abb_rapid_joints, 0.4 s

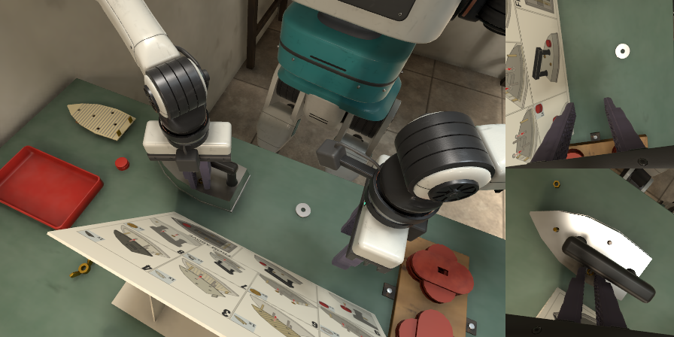R joints 99 25 -107 93 -81 78 -147, 466 -102 55, -3 -2 -100, -53 85 0, 15. L joints 100 43 -98 103 -83 88 -23, 458 188 114, 0 -1 -100, -99 -14 0, 46. Torso joints 317. Base. Camera 666 118 580, -46 -24 -86, -52 85 4
T_ROB_R: MoveAbsJ [99.3,24.8,-107.4,92.8,-80.7,78.3,-146.5], vmax, fine, tool0;
T_ROB_R: g_MoveTo 14.9;
T_ROB_L: MoveAbsJ [100.3,42.7,-97.5,102.7,-82.6,87.5,-22.8], vmax, fine, tool0;
T_ROB_L: g_MoveTo 45.8;
Set_torso [317.1];
Set_base [0.0,0.0,0.0];

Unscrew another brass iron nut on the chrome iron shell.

T_ROB_R: MoveAbsJ [101.2,26.1,-109.8,93.2,-78.1,75.6,-106.6], vmax, fine, tool0;
T_ROB_R: g_MoveTo 24.4;
T_ROB_L: MoveAbsJ [100.4,42.7,-97.4,102.6,-82.5,87.7,-22.8], vmax, fine, tool0;
Set_torso [315.6];
